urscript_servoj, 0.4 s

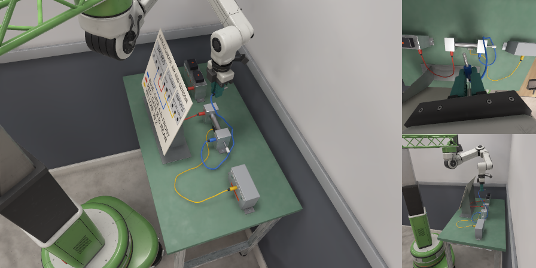R joints -12 108 108 124 -95 -65 94, 567 -238 297, 0 0 -100, -38 -93 0, 14. Torso joints 604. Base. Camera -100 -562 1051, 51 28 -81, 57 -82 8
servoj([-0.2070, 1.8787, 1.8917, 2.1710, -1.6556, -1.1370, 1.6339])
rq_move(216)
set_torso([0.604])
set_base([0.000, 0.000, 0.0000])

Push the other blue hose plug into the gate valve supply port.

servoj([-0.4201, 1.8710, 1.6710, 2.1714, -1.7686, -1.3217, 1.9163])
rq_move(254)
